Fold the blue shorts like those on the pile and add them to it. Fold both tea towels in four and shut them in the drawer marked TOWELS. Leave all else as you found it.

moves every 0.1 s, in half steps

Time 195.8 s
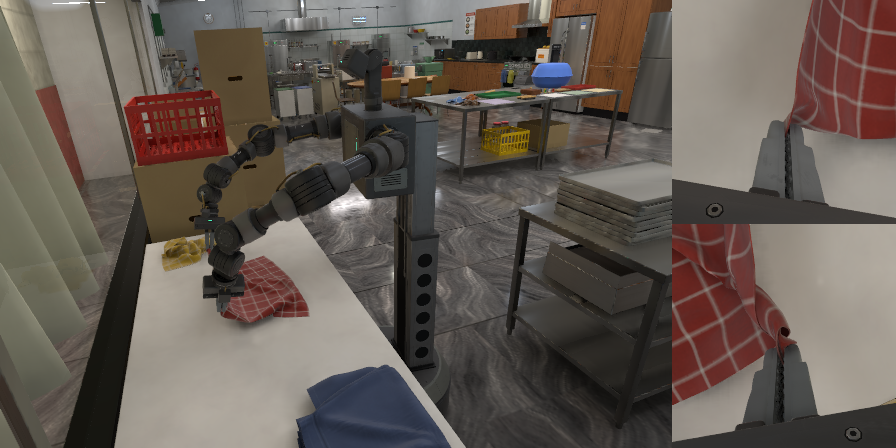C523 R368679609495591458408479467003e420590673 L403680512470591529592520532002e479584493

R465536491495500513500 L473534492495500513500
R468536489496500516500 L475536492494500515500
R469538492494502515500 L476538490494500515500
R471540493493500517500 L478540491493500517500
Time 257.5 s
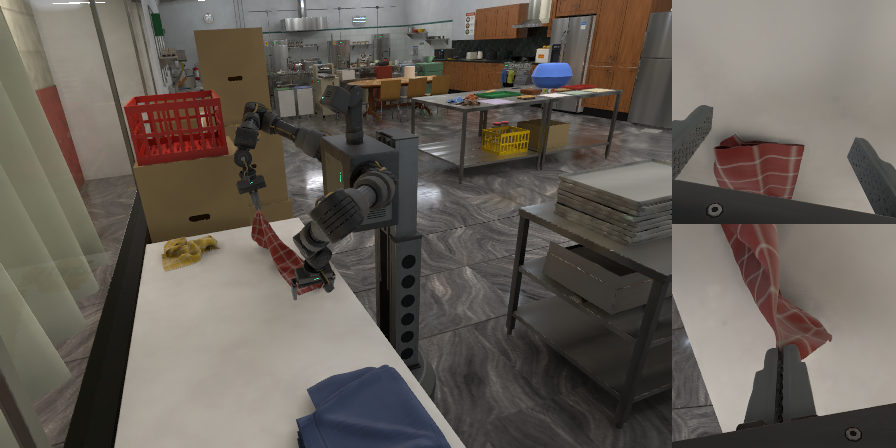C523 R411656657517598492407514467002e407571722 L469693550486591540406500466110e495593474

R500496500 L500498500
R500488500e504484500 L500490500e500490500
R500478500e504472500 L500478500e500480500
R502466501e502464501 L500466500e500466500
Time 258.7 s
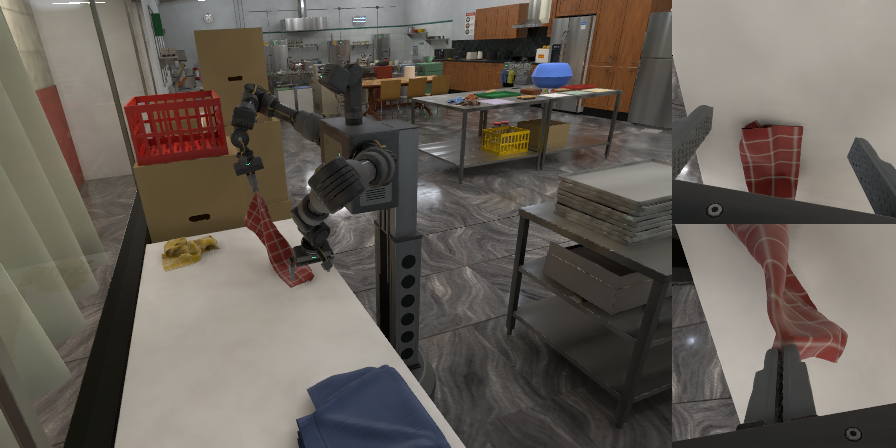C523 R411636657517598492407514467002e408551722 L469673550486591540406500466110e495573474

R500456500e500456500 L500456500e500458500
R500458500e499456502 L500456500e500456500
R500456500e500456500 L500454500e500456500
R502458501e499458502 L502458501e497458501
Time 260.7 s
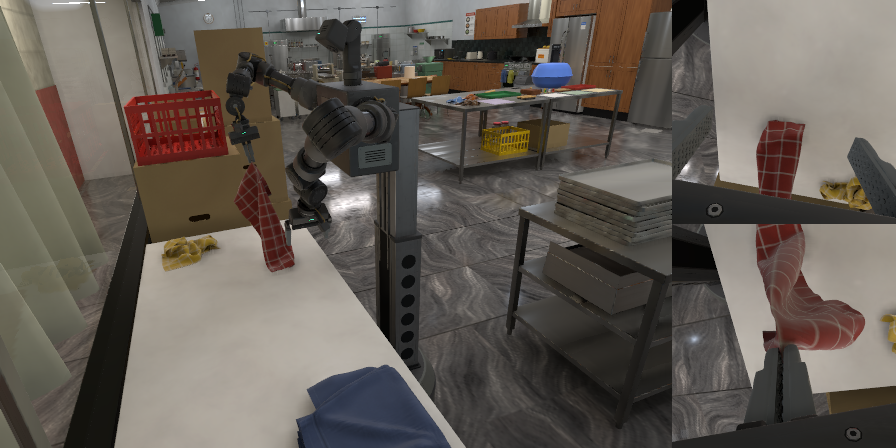C523 R411606657517598492407514467002e407521722 L469643550486591540406500466110e495543474

hold
R500498500
hold
hold
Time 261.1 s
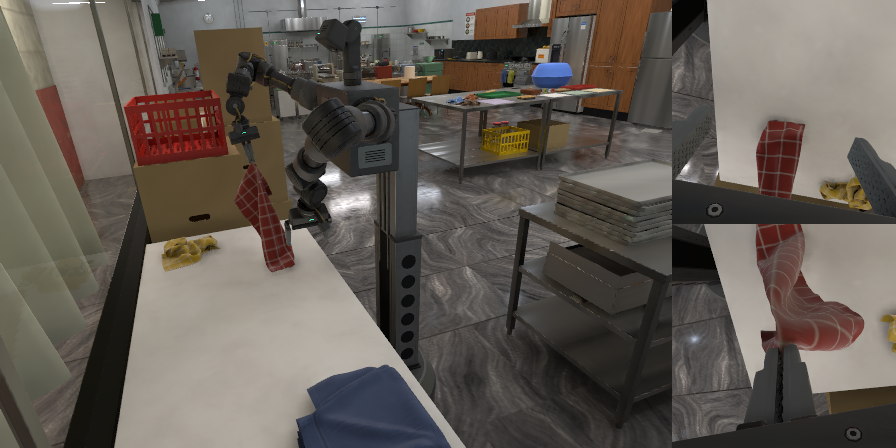C523 R411606657517598492407514467002e407521722 L469643550486591540406500466110e495543474

hold
hold
hold
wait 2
R501496498 L500500500498502499496
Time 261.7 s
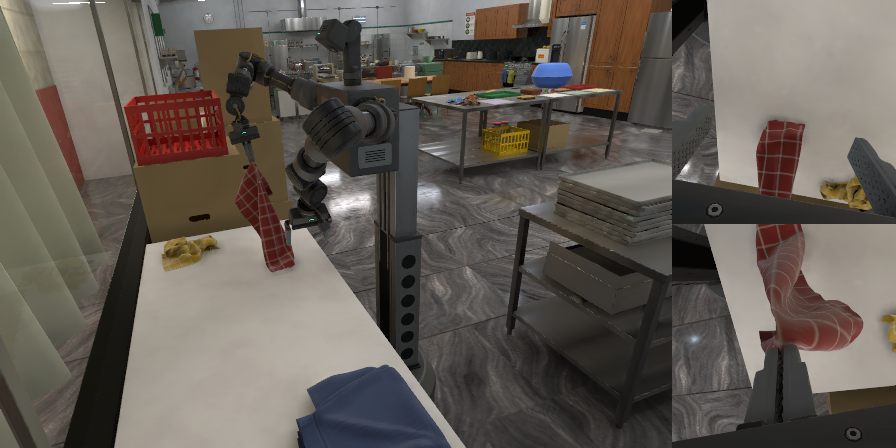C523 R411606657517598492407514467002e407521722 L469643550486591540406500466110e495543474

R496484491503496504500 L490502502495512502500e477498509
R489470483507492508500 L478502504490524502492e461502514
R483462477511490510500 L469504504487530502500e452506518
R482462475512490511500 L469504504487532502496e450506522
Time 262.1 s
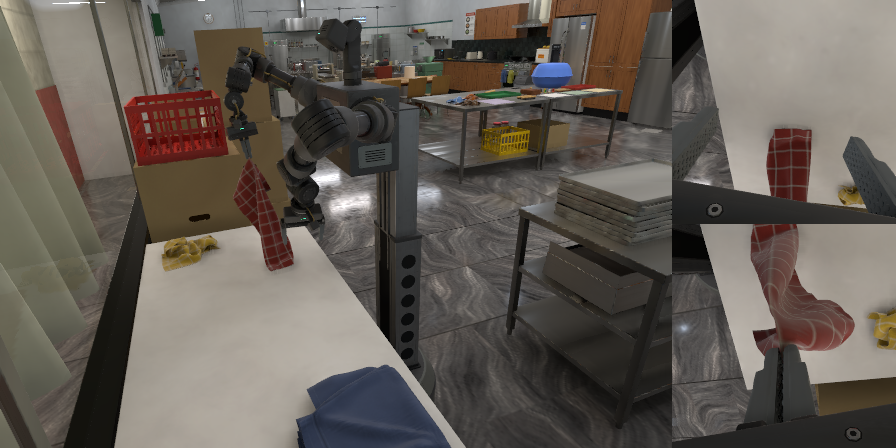C523 R409600653513599497408511463002e407516716 L464644551491593536402498481098e489544477

R483462476512488511500 L469504504487532504500e449506525
R484462478512488511500e513450444 L469504507487532502496e451508524
R484462478511488510500e517448446 L469502507487532504500e453510525
R484464478511490510500e522448446 L471504508487532502497e456512524
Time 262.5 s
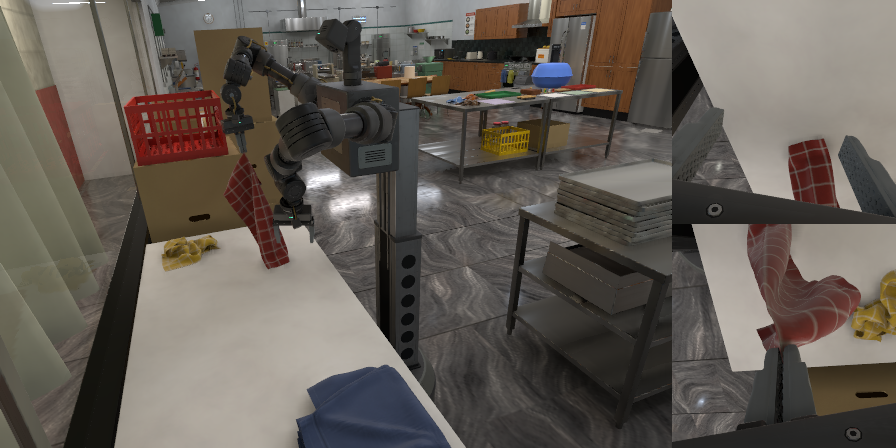C523 R405593649506600506410508456002e409507705 L459645552496596529400495503091e479545481

R484464478511490510500e523452447 L469504507487532504500e455514526
R483464477511490513500e529450445 L469506507487532502496e456514529
R482464479511488513500e528456447 L471504508487532504500e454506532
R483464480511488513500e527460449 L473504508487532504496e451496538
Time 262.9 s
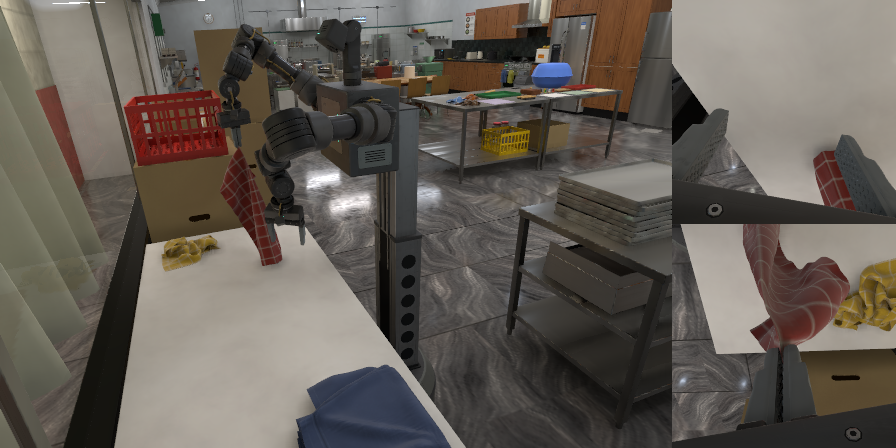C523 R402586644497599514413504450002e414497694 L453646553499598521404494526083e470548487

R485466481511490510500e530462450 L472504510487532504500
R483466480511490510500e537458447 L472504510487532502496
R482468482511490510500e537462447 L474504511487530502500
R482468482510488512500 L477504510487530502496
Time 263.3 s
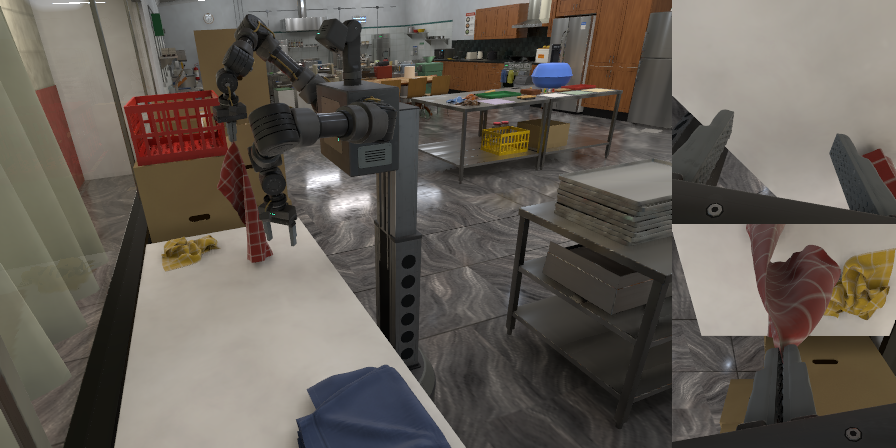C523 R399580641489597520417502445002e421490684 L447647555501599513411495546075e461546495

R483468480510488512500 L477504513487532504500
R482468482511490513500 L479504514487532504496
R482470482512490511500 L480504517487532504500
R482472482512490511500e534480452 L482506518487532502500
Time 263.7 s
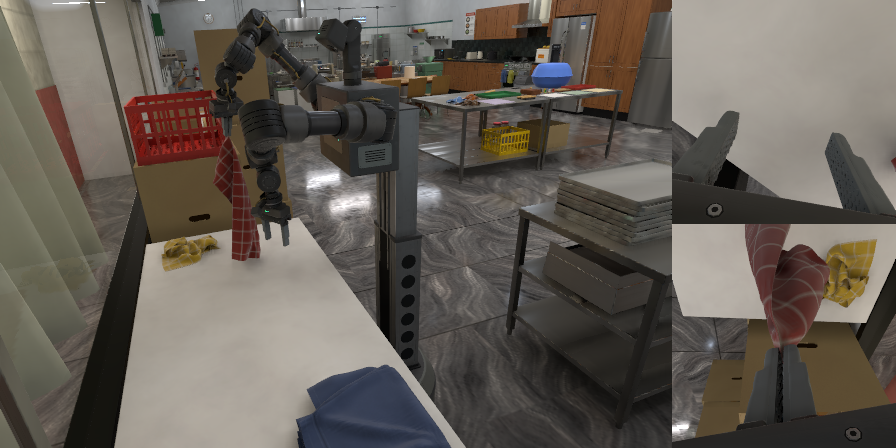C523 R395574637480594526421500439002e426486676 L443647558501600503424498564071e453545504

R482472482511488510500e536480458 L481506519489530508500
R484472483508488511500e532482465 L481504519491528513496
R484472483506488510500 L481504519494528520500
R483472485506488510500 L480504521496528521500
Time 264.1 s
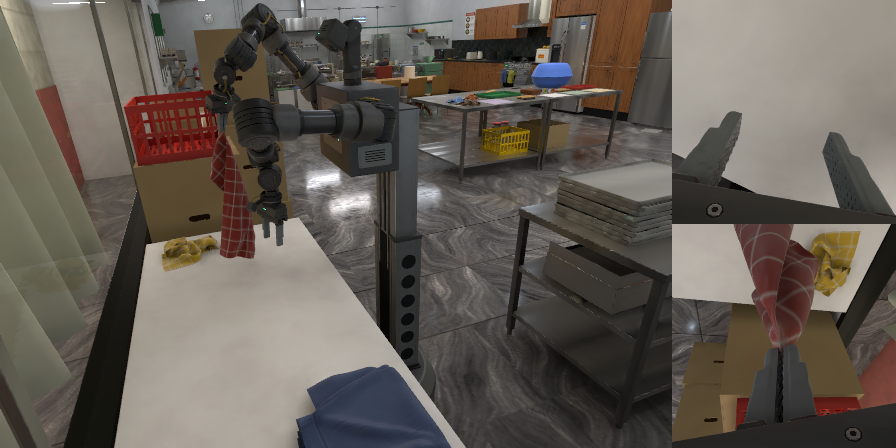C523 R392569634472591530426499433002e432482668 L439648562492600499438496578067e447544512

R483474485506488510500 L479506523495526522500
R482474482506488510500 L478504525495526522497
R482476482507488508500 L478504525495526522500
R482474482507488508500 L478504525495526522500
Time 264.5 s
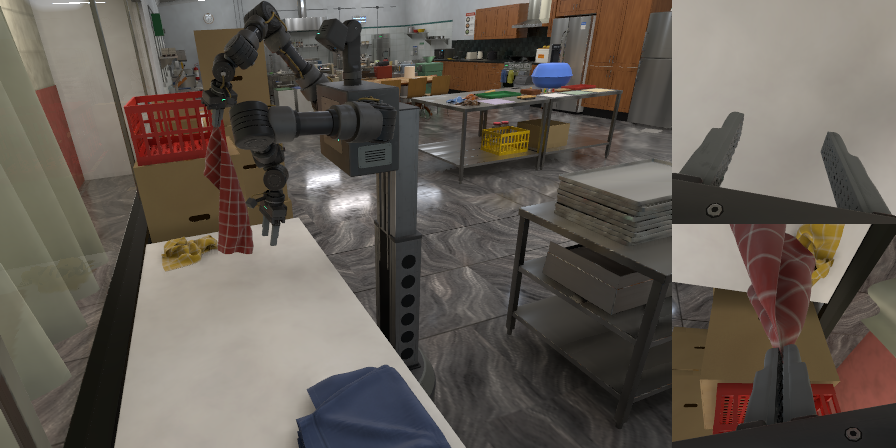C523 R388564630464588531432498427002e436481664 L435649567477597498454490588064e444547517

R484474483506488510500 L481506524495526522500
R484474483506488510500 L481506524498526521497e487516520
R484476483506488510500 L481504524498526521500
R483476485506490510500 L480504526495526522500
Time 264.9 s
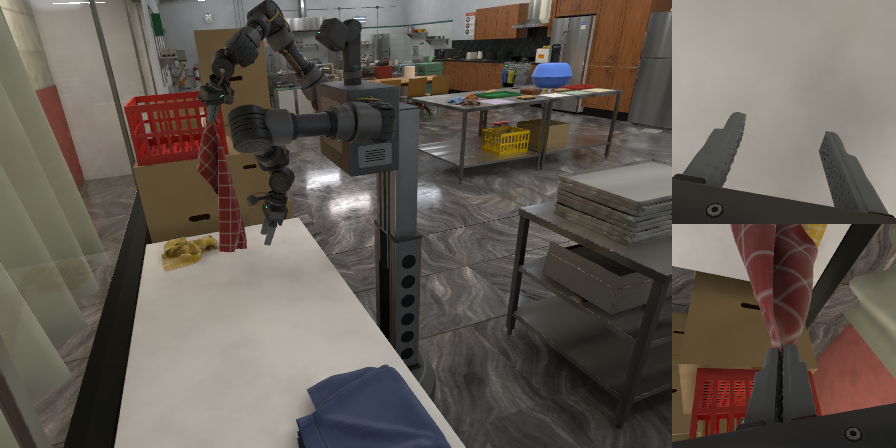C523 R385559627456584532438497422002e439480659 L431650571463593501472487595061e441550522

R483478485506488510500 L480506526495526522500
R483476485507488508500 L479504527495526522496
R485478485507488508500 L479504527497526523500
R484478483508488511500 L481504528497526523500
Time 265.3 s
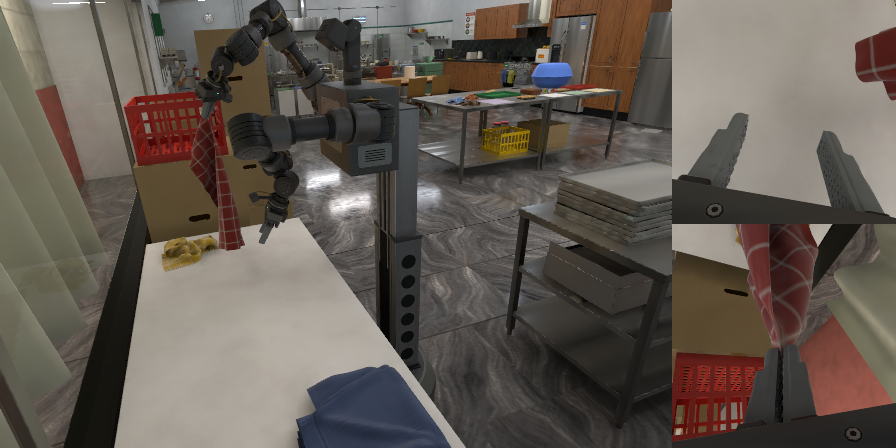C523 R382554624449580532444497417002e442479656 L427651577450586506491487599057e440555524

R484478483508488511500 L482506527495526522500
R486478484506488510500 L482506527496528521497
R485478485506488510500 L482506529498528521500
R482480486506488510500e518500487 L484504530498526521500e536566444
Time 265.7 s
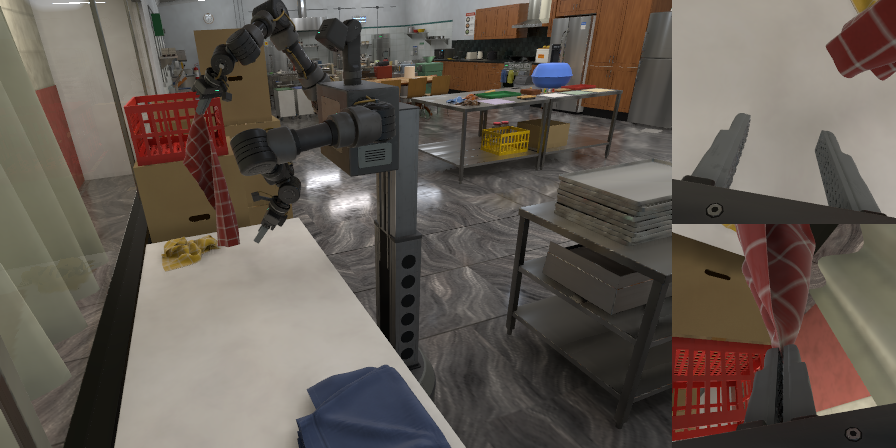C523 R379550621441575531451497413002e445479653 L423653582440579514511490599054e442564520

R483480484507488508500 L486504531497526523500e546574438
R485482485507488508500 L486504531498526521497e558576431
R488482489505490507500 L486504527496524521500e567582431
R488486489505492507500 L487500525497522519500
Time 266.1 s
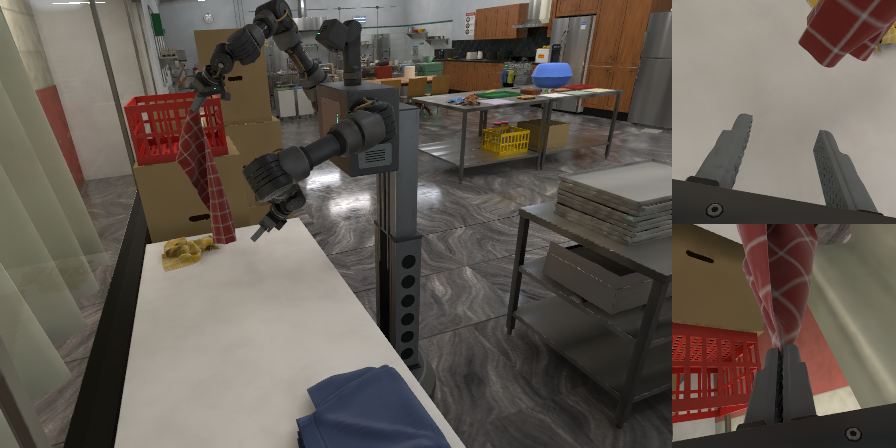C523 R376547618435570530457499410002e448479650 L421654588433571522528496596051e451578509

R489488490503492506500 L488498523498518517500
R490492493503492506500 L490498520500516513500
R495494497 L490498515501512512500
R496494500503496504500 L492498511500510509500
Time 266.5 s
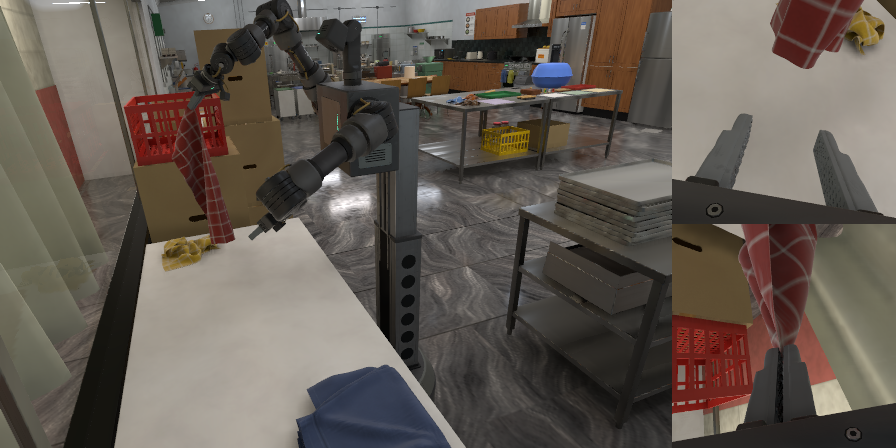C523 R374545617432568528461499408002e449479649 L419654591430565528537500593051e460589503

hold
R498498499
hold
R500500500
